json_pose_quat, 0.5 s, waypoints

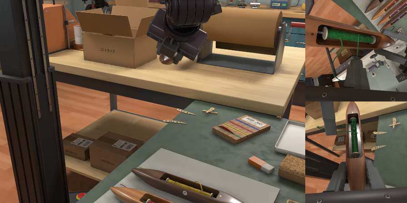R 435 -118 1059, -40 68 -62, 89 13 -43, 34. L 393 -44 1095, -29 -67 -68, 57 -69 44, 0. Camera 669 -804 1245, -34 86 -39, 93 37 1
{"right": {"position": [0.435, -0.118, 1.059], "rotation": [0.427, -0.653, -0.618, -0.100], "gripper": 0.034}, "left": {"position": [0.393, -0.044, 1.095], "rotation": [0.314, 0.887, 0.233, -0.245], "gripper": 0.000}}

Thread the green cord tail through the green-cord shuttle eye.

{"right": {"position": [0.435, -0.118, 1.060], "rotation": [0.428, -0.653, -0.617, -0.101], "gripper": 0.024}, "left": {"position": [0.395, -0.042, 1.088], "rotation": [0.311, 0.887, 0.235, -0.248]}}
